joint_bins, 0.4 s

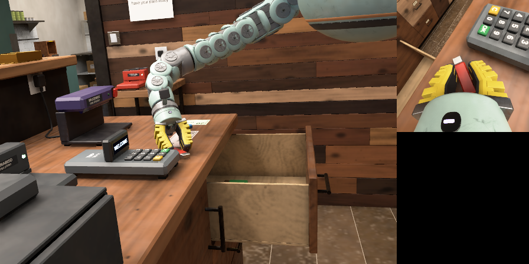R joints -60 22 -11 2 40 -26 81, 163 481 238, -73 15 -67, 19 98 1, 22. Torso joints 702. Camera -639 874 513, 84 -48 -26, -51 -86 -8

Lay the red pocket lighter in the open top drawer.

167 111 104 149 100 118 164 18 128
